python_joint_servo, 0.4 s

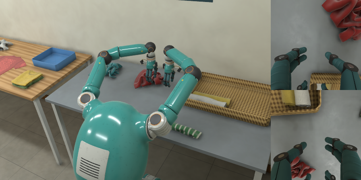R joints 146 49 -98 76 120 -89 -125, 572 -74 147, 0 2 -100, -100 3 0, 49, tips 0 -34 146, 12 32 147, -12 33 147. L joints 145 46 -95 73 -62 91 54, 574 57 148, 0 0 -100, 100 -3 0, 49, tips 0 34 146, 12 -33 147, -12 -33 146. Torso joints 332. Base. Camera -822 -728 1153, 69 46 -56, 50 -86 -10
right.servo_j([2.555, 0.862, -1.719, 1.326, 2.095, -1.545, -2.178])
right.gripper.move(0.049)
right.move_thumb(0.000, -0.034, 0.146)
right.move_index(0.012, 0.032, 0.147)
right.move_middle(-0.012, 0.033, 0.147)
left.servo_j([2.524, 0.810, -1.655, 1.279, -1.090, 1.586, 0.936])
left.gripper.move(0.049)
left.move_thumb(0.000, 0.034, 0.146)
left.move_index(0.012, -0.033, 0.147)
left.move_middle(-0.012, -0.033, 0.146)
torso.move(0.332)
base.move(0.000, 0.000, 0.000)

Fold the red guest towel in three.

right.servo_j([2.553, 0.861, -1.719, 1.322, 2.095, -1.545, -2.181])
right.move_thumb(0.000, -0.033, 0.146)
right.move_index(0.012, 0.033, 0.147)
right.move_middle(-0.012, 0.032, 0.147)
left.servo_j([2.523, 0.807, -1.655, 1.273, -1.090, 1.587, 0.934])
left.gripper.move(0.050)
left.move_index(0.012, -0.032, 0.147)
left.move_middle(-0.012, -0.032, 0.146)
base.move(-0.008, 0.065, 0.000)
